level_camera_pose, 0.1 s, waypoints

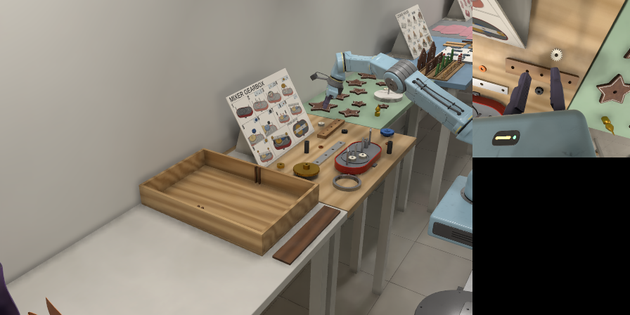R 358 741 1941, -36 93 5, 16 1 99, 34. Base. Camera 1702, -2 46 89, 100 4 0
R590685735464593505516501599034 B500500500

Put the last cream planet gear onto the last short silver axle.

R588691739468595505518500598034 B500501500
